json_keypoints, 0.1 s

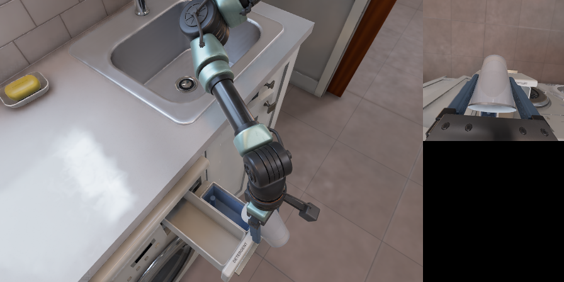R 155 396 152, -14 10 -98, 56 83 0, 68. Camera 261 578 776, 4 -54 -84, -100 -6 -1
{"arm": {"points": [171.9, 384.3, 269.9, 130.0, 359.9, 151.6, 179.4, 432.6, 151.8]}}

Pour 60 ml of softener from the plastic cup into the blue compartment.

{"arm": {"points": [171.9, 384.4, 271.0, 131.6, 362.1, 152.8, 177.9, 430.7, 153.0]}}
